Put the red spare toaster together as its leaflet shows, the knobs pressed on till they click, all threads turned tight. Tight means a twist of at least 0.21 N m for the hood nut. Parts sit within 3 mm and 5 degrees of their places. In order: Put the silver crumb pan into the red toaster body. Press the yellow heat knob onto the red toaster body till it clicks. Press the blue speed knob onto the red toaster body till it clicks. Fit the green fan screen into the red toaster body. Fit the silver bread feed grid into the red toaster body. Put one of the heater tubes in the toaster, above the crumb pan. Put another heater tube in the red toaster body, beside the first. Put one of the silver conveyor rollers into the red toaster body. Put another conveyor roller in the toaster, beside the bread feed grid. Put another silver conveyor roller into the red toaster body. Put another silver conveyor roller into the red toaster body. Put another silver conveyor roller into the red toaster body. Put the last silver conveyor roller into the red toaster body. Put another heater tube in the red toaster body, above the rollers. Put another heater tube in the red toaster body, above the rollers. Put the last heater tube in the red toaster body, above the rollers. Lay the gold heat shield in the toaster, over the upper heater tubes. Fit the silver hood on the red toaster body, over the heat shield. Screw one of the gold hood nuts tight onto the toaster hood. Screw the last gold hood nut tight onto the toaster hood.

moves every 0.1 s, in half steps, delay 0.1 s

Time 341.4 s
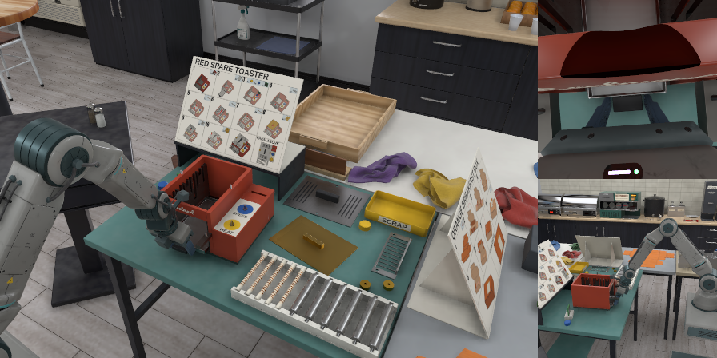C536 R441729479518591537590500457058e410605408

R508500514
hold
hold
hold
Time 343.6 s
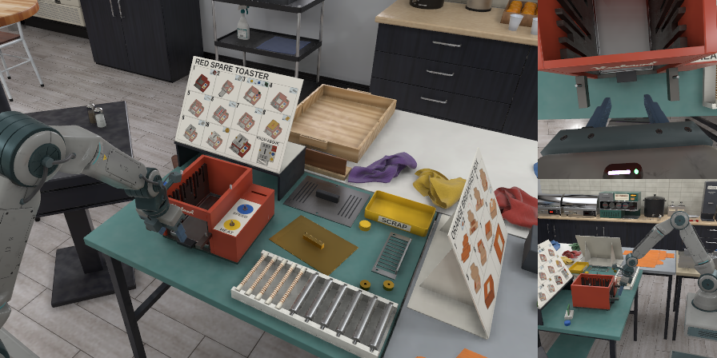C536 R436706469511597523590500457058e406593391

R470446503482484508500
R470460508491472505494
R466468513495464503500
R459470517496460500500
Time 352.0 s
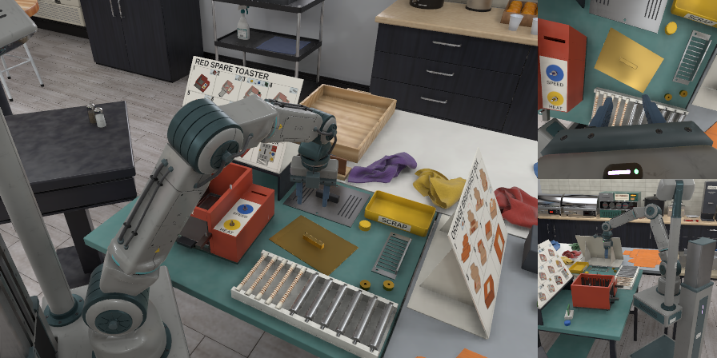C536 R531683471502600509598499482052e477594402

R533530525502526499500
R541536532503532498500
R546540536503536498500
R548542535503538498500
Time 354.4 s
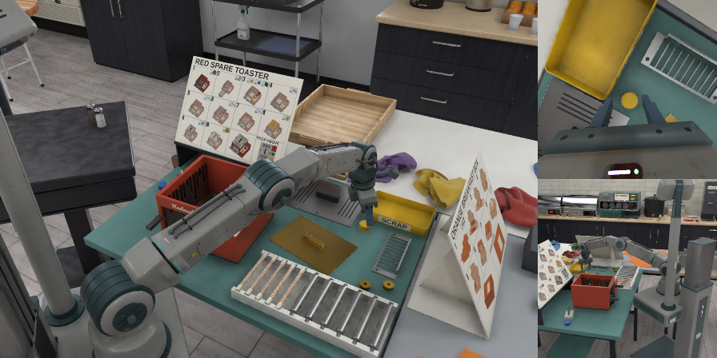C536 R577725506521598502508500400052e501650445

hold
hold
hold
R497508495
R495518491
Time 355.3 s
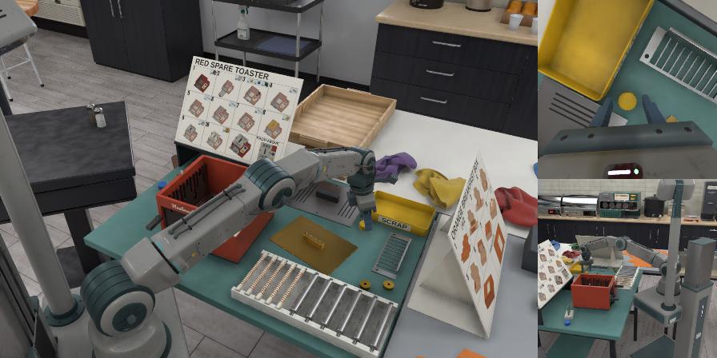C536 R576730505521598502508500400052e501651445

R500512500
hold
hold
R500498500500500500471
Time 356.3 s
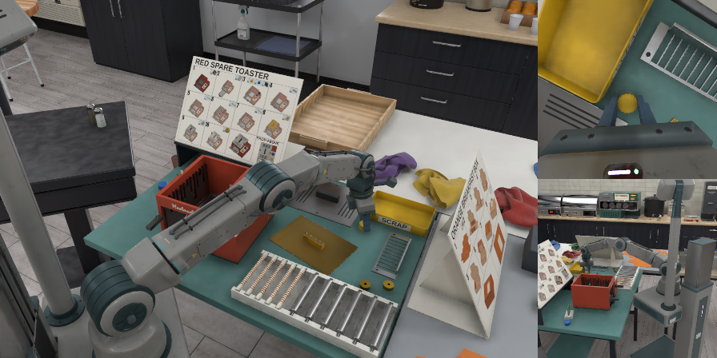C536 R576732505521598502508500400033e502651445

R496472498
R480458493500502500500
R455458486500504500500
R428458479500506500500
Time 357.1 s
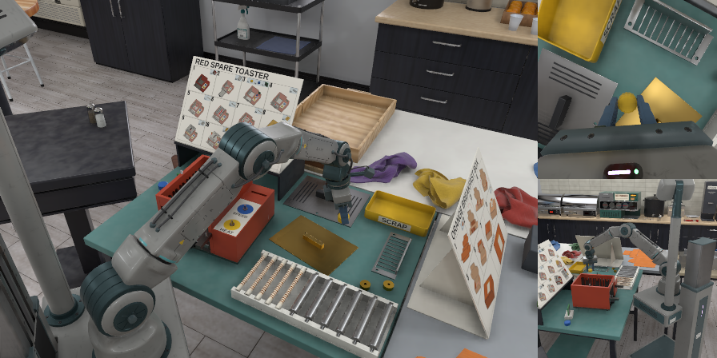C536 R553718498522598501502500400033e488620438

R397464469498508501500
R397464469498508501500
R397466469498508501500
R399466468500508500500
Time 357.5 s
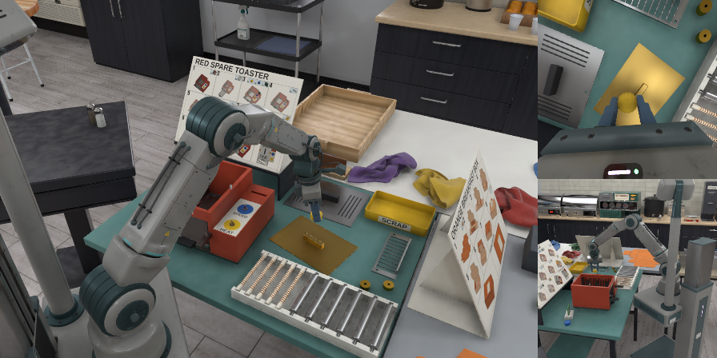C536 R532710491521598499496500400033e474604433

R397466469498508501500
R397464469498508501500
R399464468498508501500
R399464468500508500500
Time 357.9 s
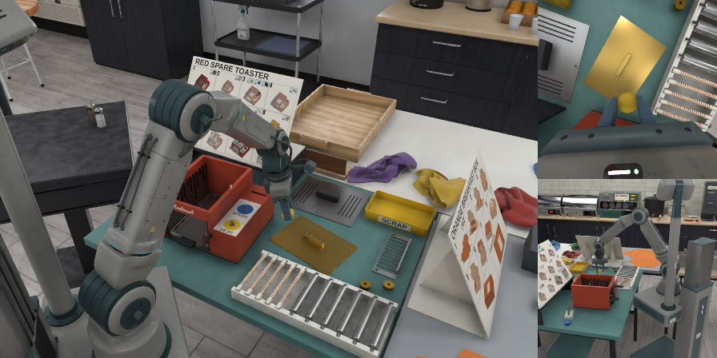C536 R511703485522598498491500400033e459593426

R397466469498508501500
R397468469499508503500
R398472471499508503500
R410490475500508500500
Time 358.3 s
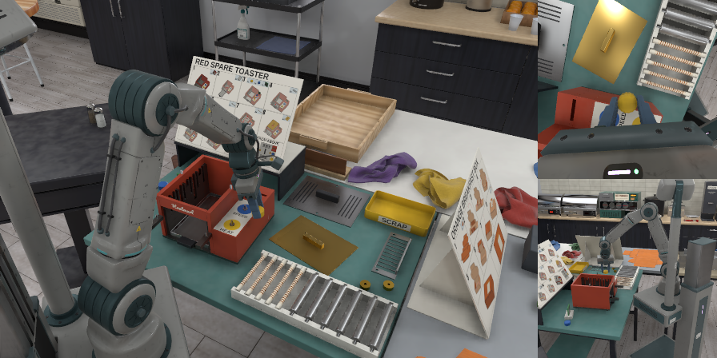C536 R490697479521598497485501401033e446586417

R423508482498506501500
R446518490498504501500
R468516496
R485510497
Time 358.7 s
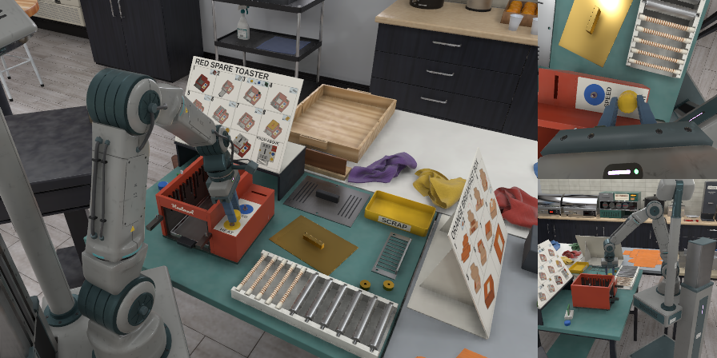C536 R478699476521598496482500402033e442585415

hold
hold
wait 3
R500502500
R500506500503500501500
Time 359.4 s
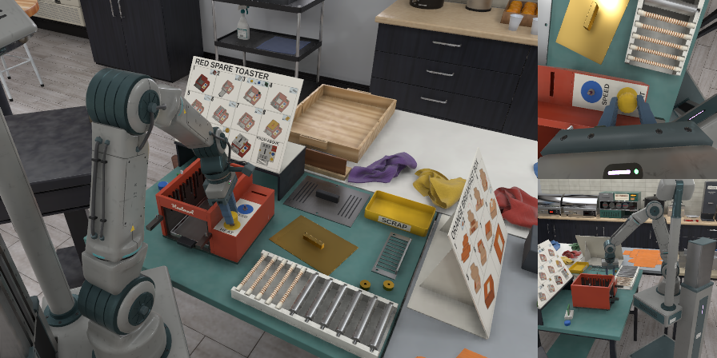C536 R477699476521598496482500402033e442585415

R500510500
R500512500
R500512500
R500514500
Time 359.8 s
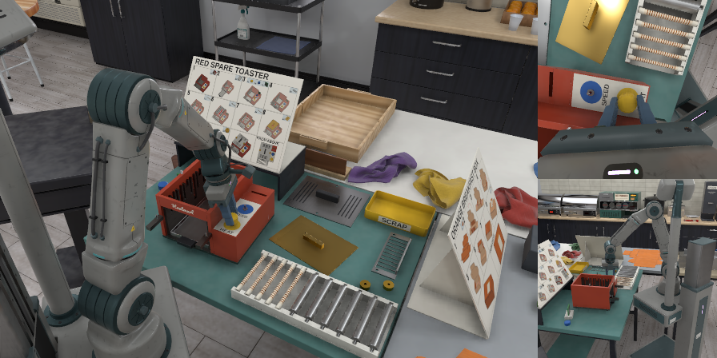C536 R477701476520598497482501402033e443585416

R500512500
R500512500
R500512500
R500516500
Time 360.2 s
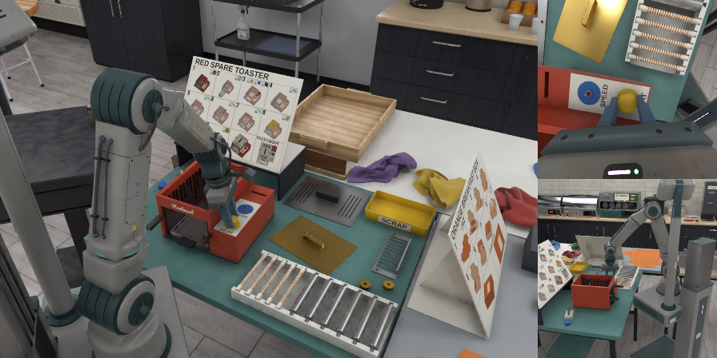C536 R477703476521598497482501402033e443586417

R500520500498500501500
R500524500
R500528500
R501500502500500500500
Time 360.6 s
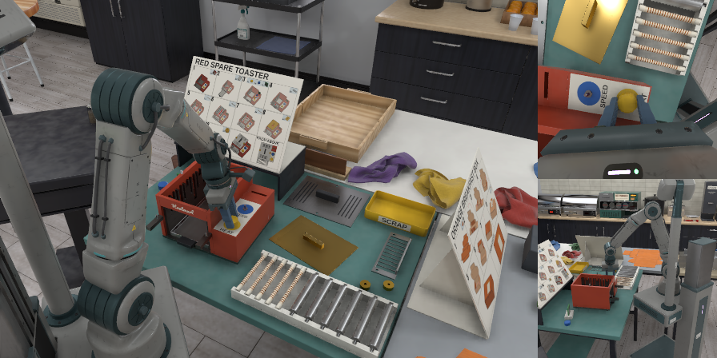C536 R477704476521598497482501402033e443586418

R500496500
hold
hold
hold
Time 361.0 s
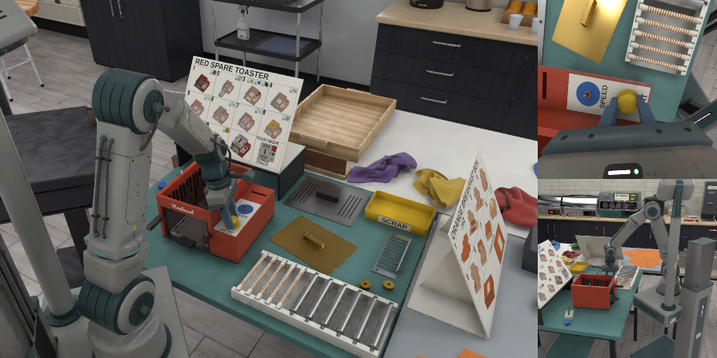C536 R477704476521598497482501402033e443586417

hold
R500500500
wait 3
R500500500500500500515
hold
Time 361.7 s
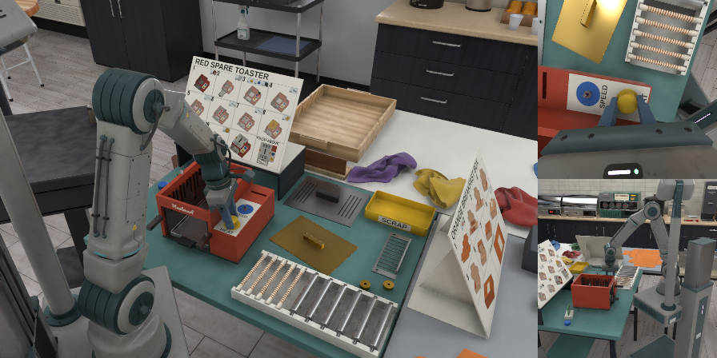C536 R477704476521598497482501402045e443586418

hold
hold
R499498498
R499484498
R499464498
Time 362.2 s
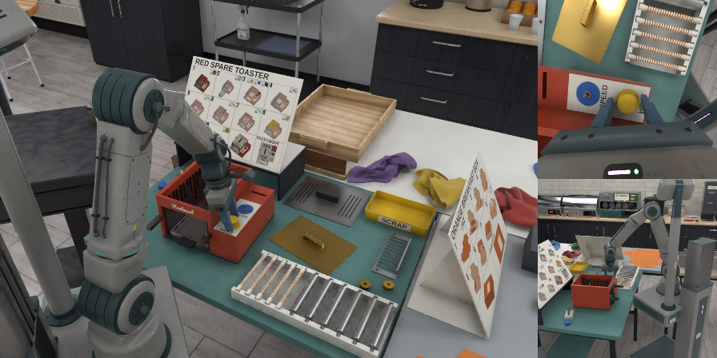C536 R477703476521598497482501402048e443586417

R500436500501500502500
R498416501499500503500
R487416510500500504500
R472430523500500504504
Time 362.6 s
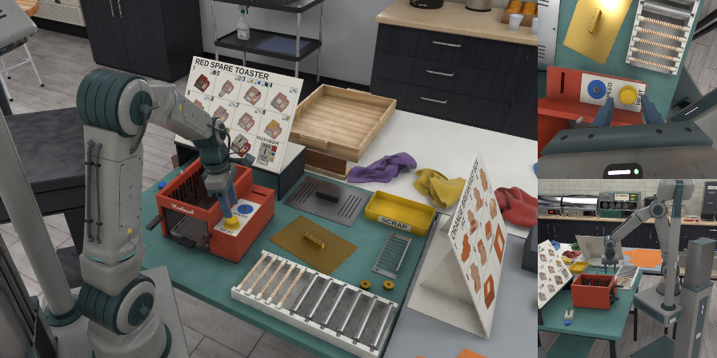C536 R476688477519598497482501402048e439583408

R447454544500500504500
R427474562500500504500
R414486572500500504500
R411488574500500504500
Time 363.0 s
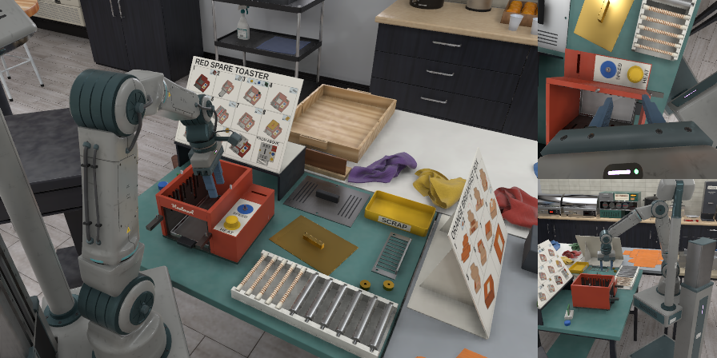C536 R463681488516599498482501402052e438584412

R411486574501500506500
R411488574501498506500
R413496577501498506500
R414506579501500506500
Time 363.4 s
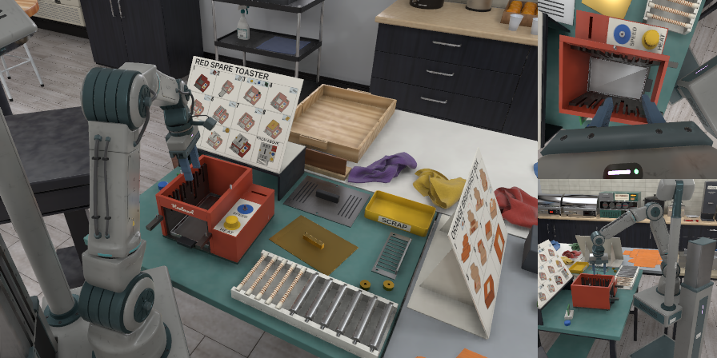C536 R445679503513599498482500402052e437587423

R418518582501500506500
R422528581501500506500
R431542581501500506500
R437554580501500506500
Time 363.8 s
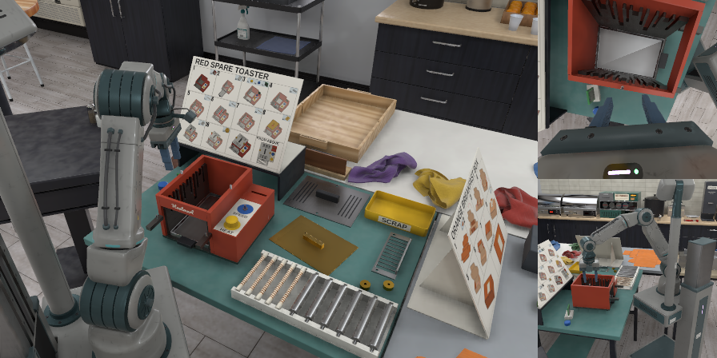C536 R429685520509600498482500402052e435595439

R446566579503500505500
R453574575503500505500
R461582573504500507500
R466588570
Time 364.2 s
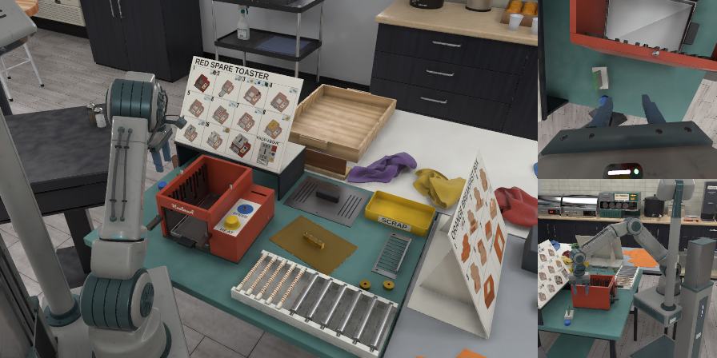C536 R418699535505600499482500402052e433608455

R470590568503500505500
R471588567503498505500
R475582561501498506500
R478572554503500505500
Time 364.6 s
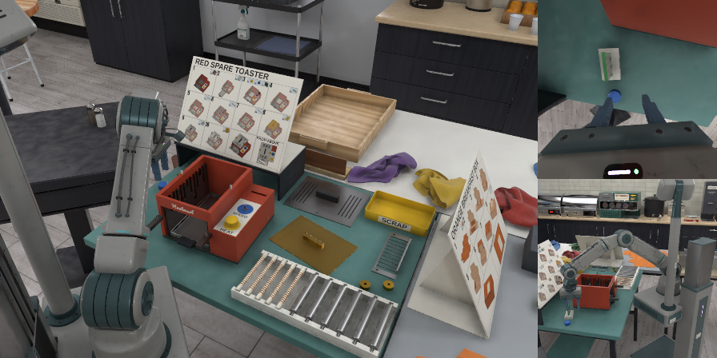C536 R412717548501600499483500402052e430625469

R485552538
R492532526
R497514511501500502500
hold
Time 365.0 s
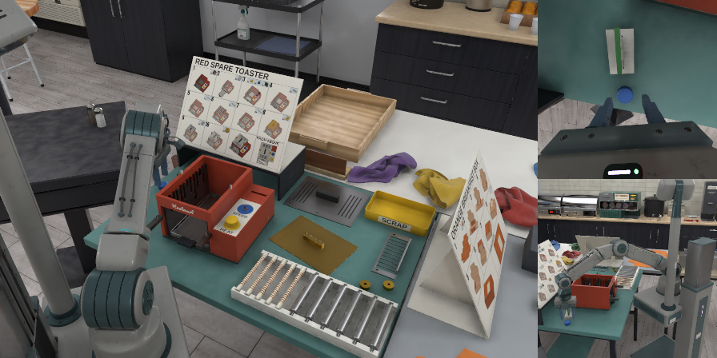C536 R410725554499600500482500402052e428634474

hold
hold
R500500500
R500500500
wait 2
R500508500
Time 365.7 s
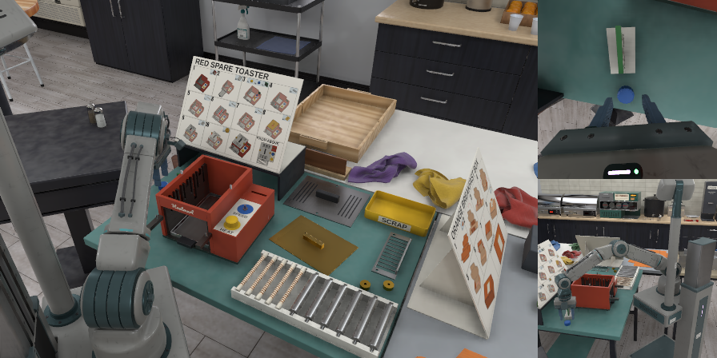C536 R410725554499600500482500402052e428634474

R501518502
R501524502
R499526503
R498524501
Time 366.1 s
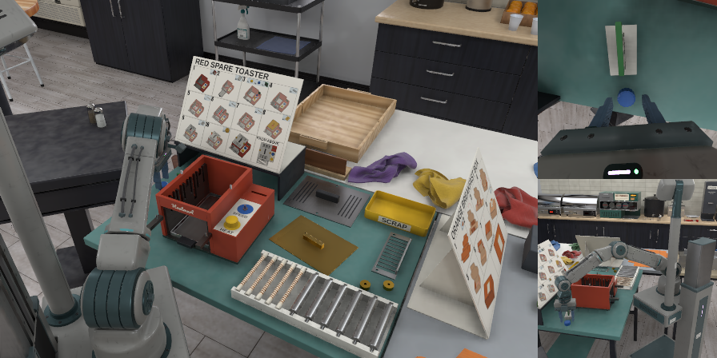C536 R410729555499600500482500402052e428636475

R499522503
R500514500
hold
hold
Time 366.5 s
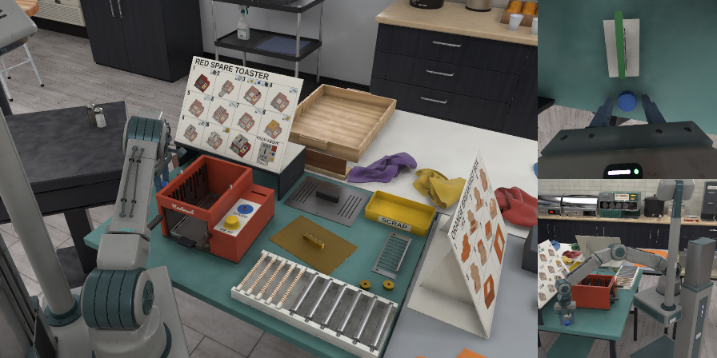C536 R410733555499600500482500402052e428638476

R502498499500500500471
hold
hold
hold
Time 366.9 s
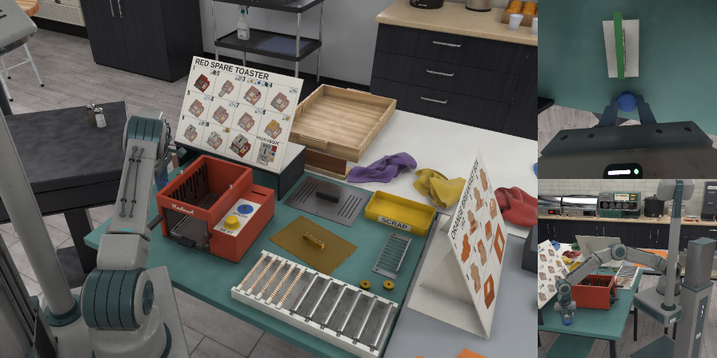C536 R410732555499600500482500402033e428638476

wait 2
R500484500
R502466499
R510442497
R519424494
R531406489
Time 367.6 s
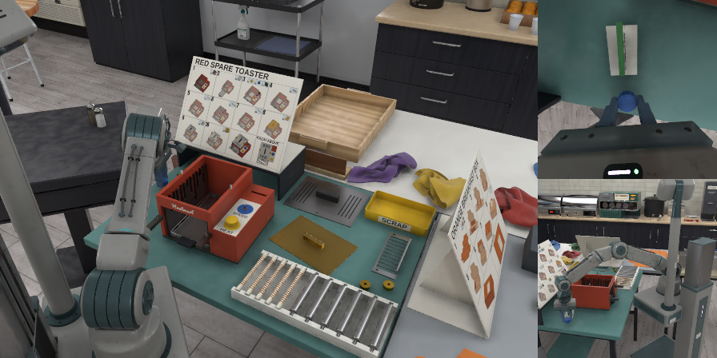C536 R411724555499600501482500402033e429632473

R538398485
R543394482
R546396480e529450465
R553404472499500498500e533448461
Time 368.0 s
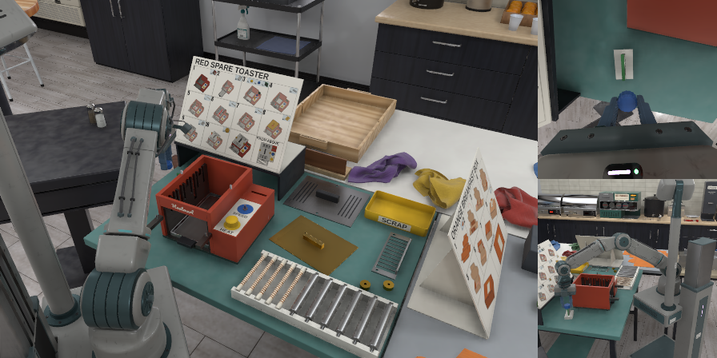C536 R419704552499600501482500402033e434621466

R563414462
R570428449
R575442439
R580460431
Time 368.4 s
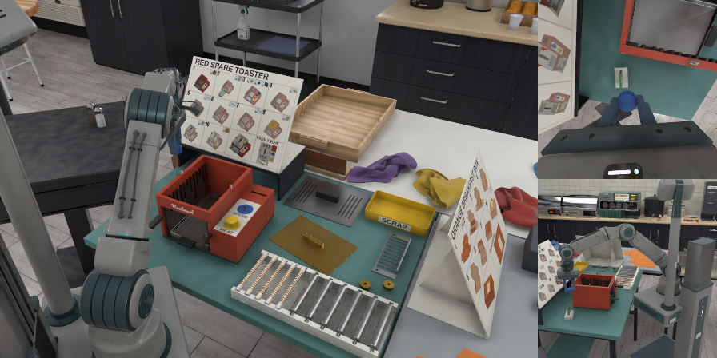C536 R432687543500600501482501402033e441609455

R584472425
R584482422
R583486420
R582488421
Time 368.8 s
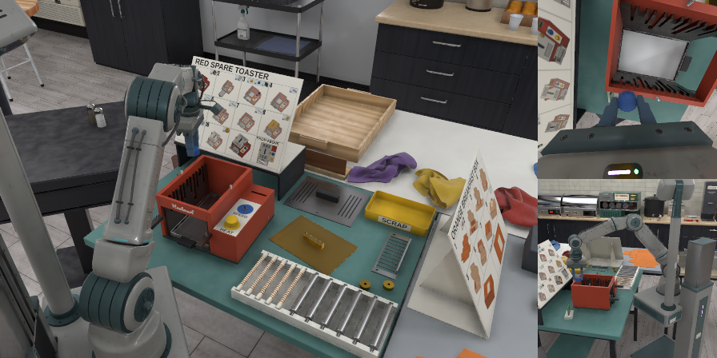C536 R449682528500600501482501402033e447598441

R582488421
R584486422
R584488422
R582496421
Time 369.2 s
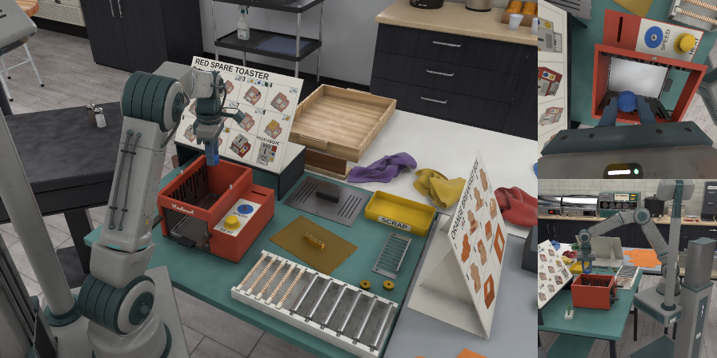C536 R466679512500600501482501402033e450591428

R580510422
R571538432
R560564443
R536580463
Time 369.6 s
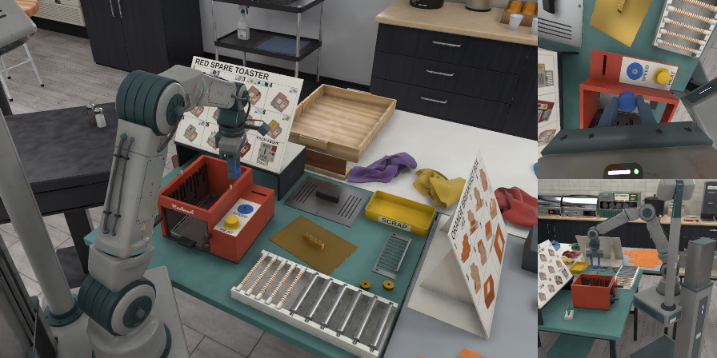C536 R482686496500600500482500402033e453589422

R518578478
R506562490
R502540496
R499518498
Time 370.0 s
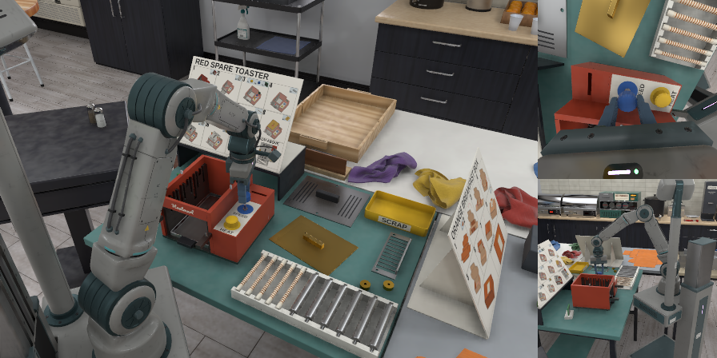C536 R485698493500600500482500402033e456592425

hold
hold
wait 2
R501502502
R501506502
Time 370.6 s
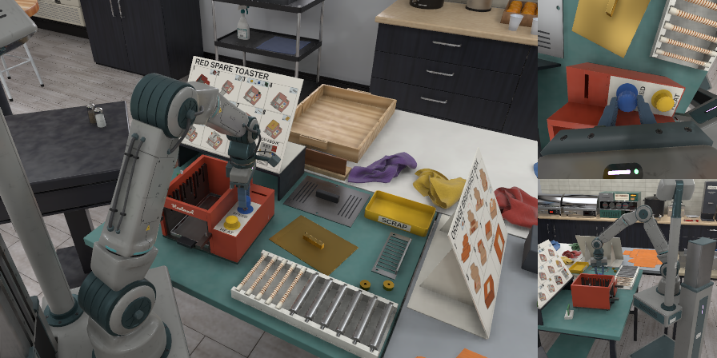C536 R485699493500600500482500402033e456592425

R501510502
R500512500
R501512497
R502512499
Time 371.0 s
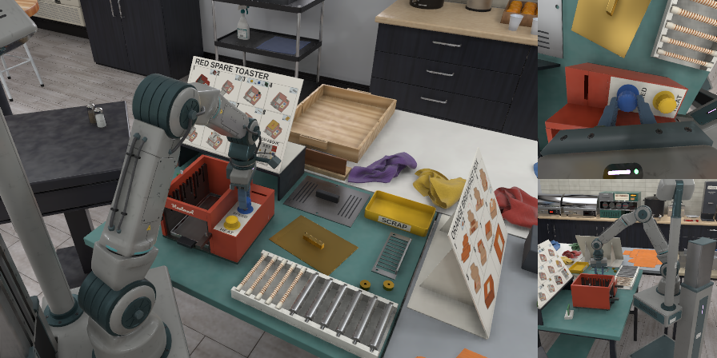C536 R485701493500600500482500402033e457592426

R500516500
R500514500
R500512500502502499500
R500512500
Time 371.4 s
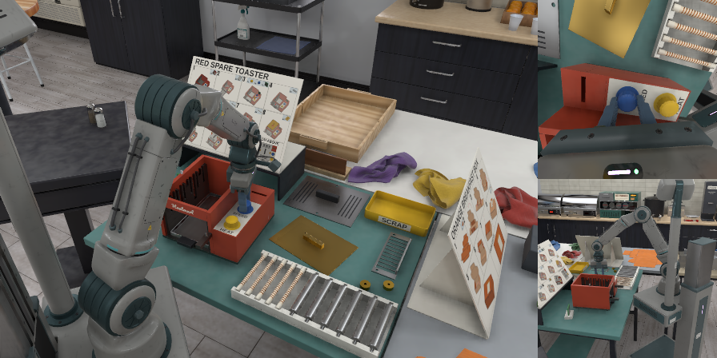C536 R485704493500600500482500402033e457593427

R500516500
R500520500
R500526500
R501528502
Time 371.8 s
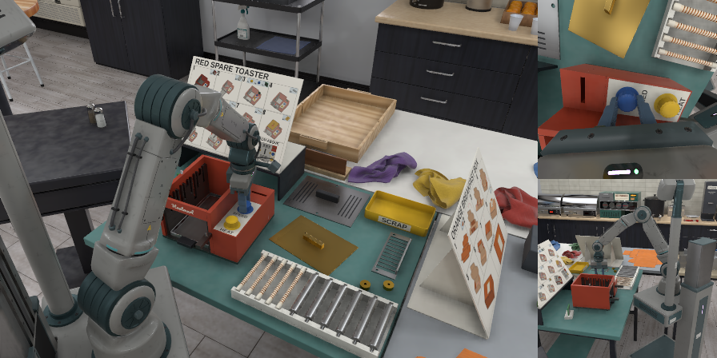C536 R485704493500600501481501402033e457593427

R501502502
R501498502
hold
hold
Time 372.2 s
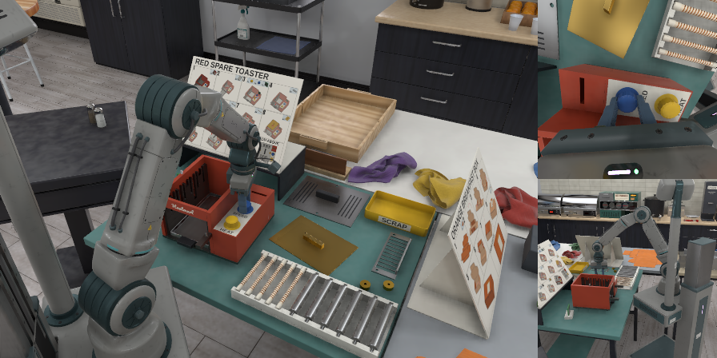C536 R485705493500600501481501402033e457593427

hold
hold
hold
R501496502
hold
hold
hold
R500500500
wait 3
R500500500500500500515
hold
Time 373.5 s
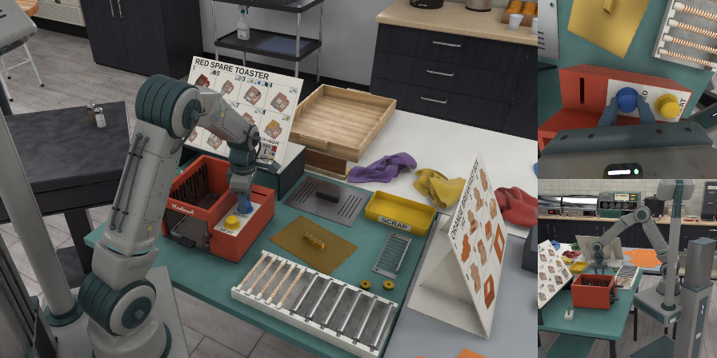C536 R485705493500600501481501402038e457593427

hold
hold
R500494500
R500480500
R500458500
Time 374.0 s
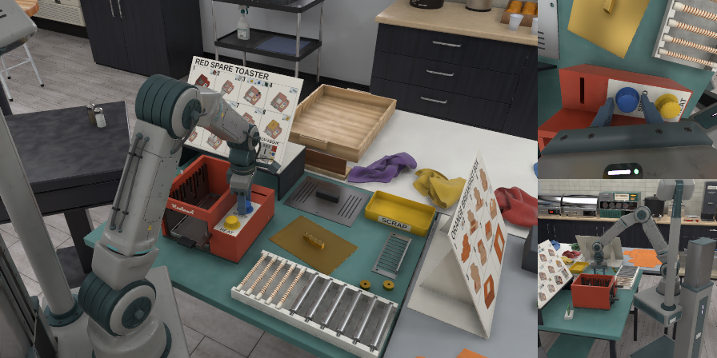C536 R485704493500600501481501402048e457593426

R500432500
R499412503
R496404505
R485416513500502500482
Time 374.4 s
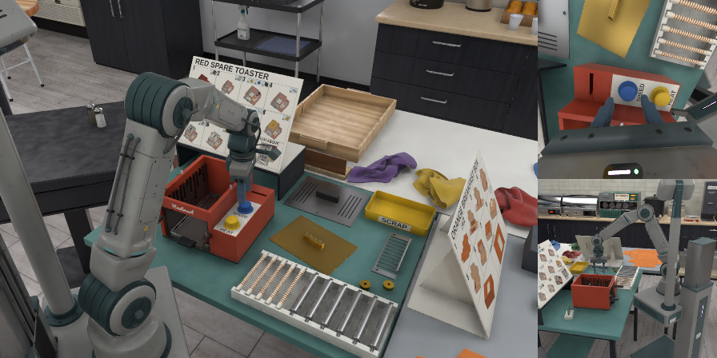C536 R485689494500600501481501402048e452589420

R466442533
R450472554
R436496569498500501500
R430508575498502501500
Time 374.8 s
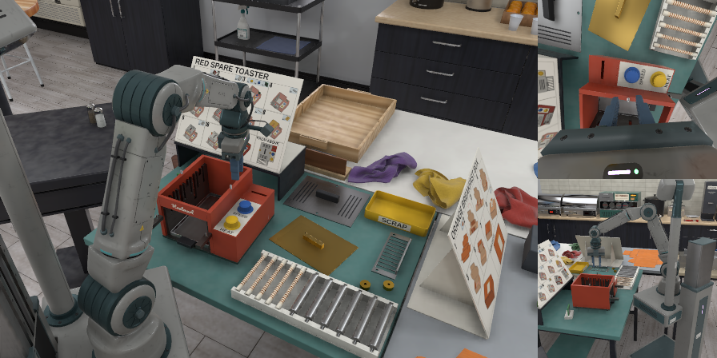C536 R477679501500600501480501402030e450590424

R426512579
R426512579
R425512578500502500500
R425512578
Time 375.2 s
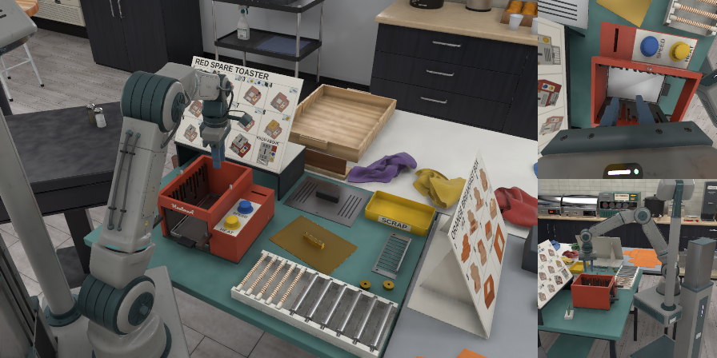C536 R462681517500600500479500402030e448595436

R426512579
R427514578503502501500
R428518576
R430528575
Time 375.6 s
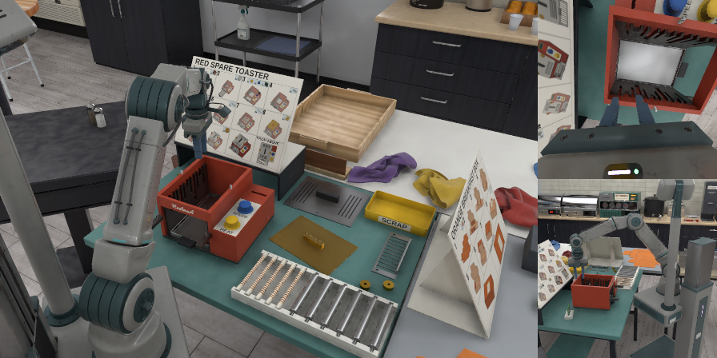C536 R447684533500600500478500403030e444604449

R434546570500502500500
R443564562
R455582546502502499500
R469588534502502499500
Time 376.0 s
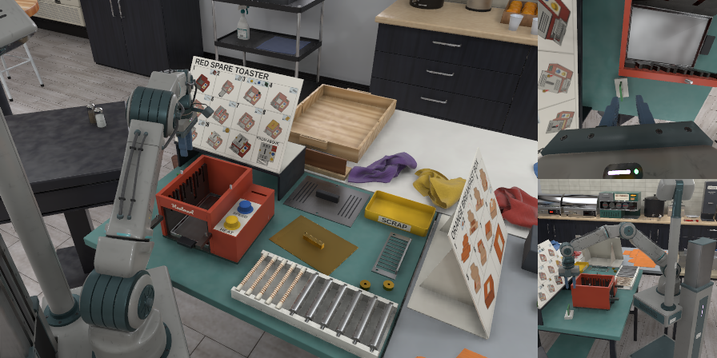C536 R434694547500600500476500403030e439616462

R481586520
R490570510501502502500
R498548504
R498526501
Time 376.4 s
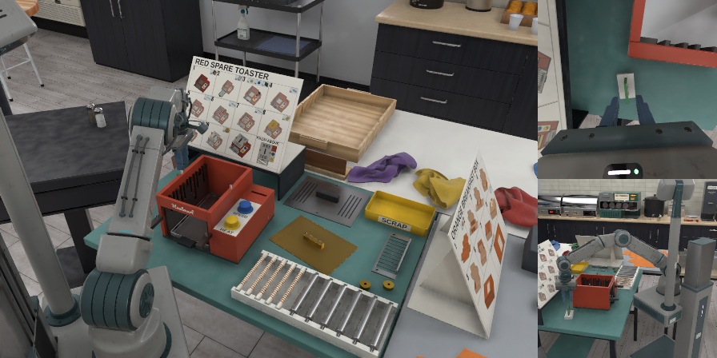C536 R430711551500600500475500403030e438623467

R500512500
hold
hold
hold
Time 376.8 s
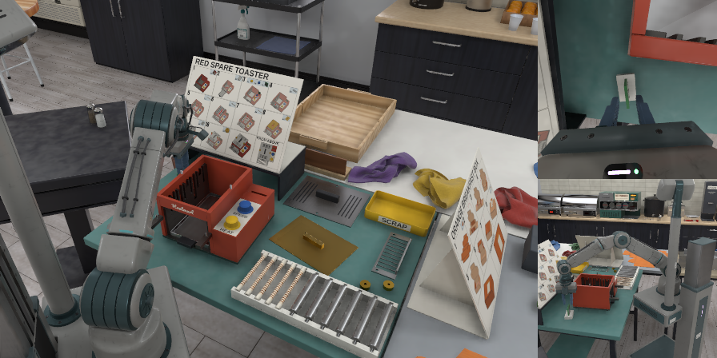C536 R430713551500600500475500403030e438624468

hold
R500510500
R500520500
R500528500500498500500
R498528501
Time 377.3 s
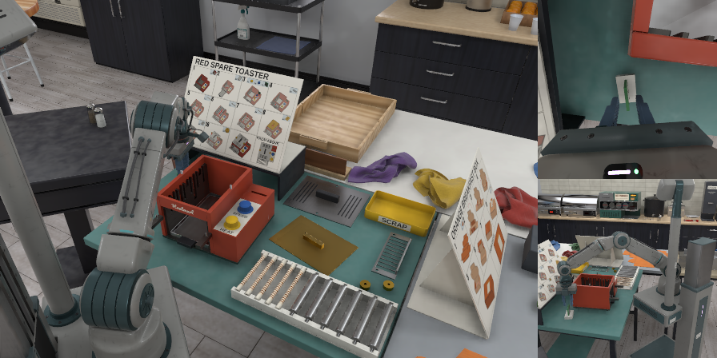C536 R430716551500600500476500403030e438625468

R500526500500498500500
R500524500
R500514500502498499500
R500506500
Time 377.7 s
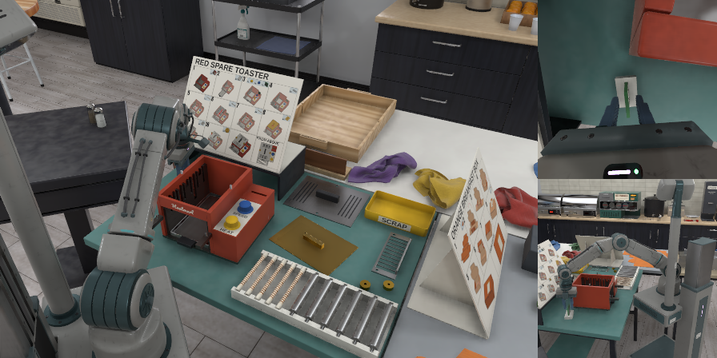C536 R430721551500600501477500403030e438627470

hold
R500500500500500500470
hold
hold
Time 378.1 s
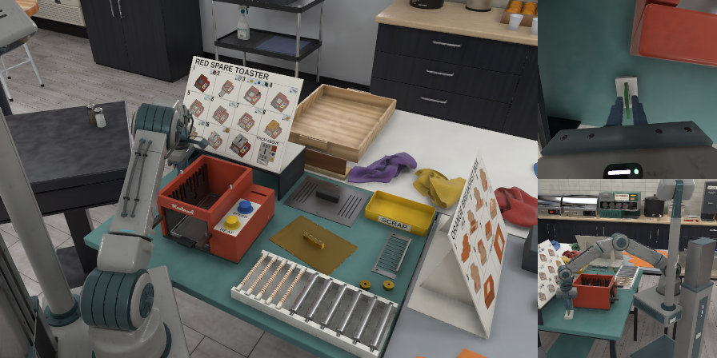C536 R430721551500600501477501403005e437627470

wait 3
R502484499e508496498
R501468497
R501444495
R500426488
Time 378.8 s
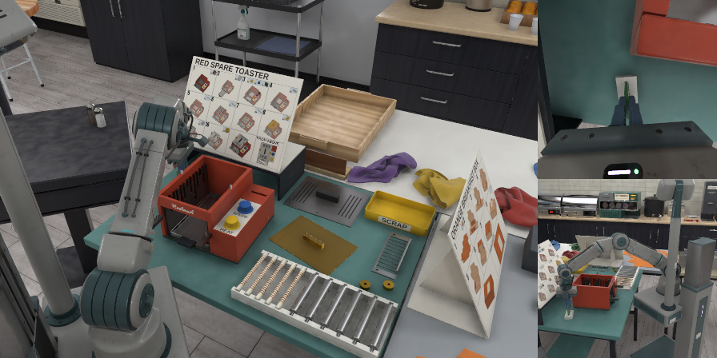C536 R430717551500600501477501403005e438624468

R502406483
R502396476
R503390473
R506390471
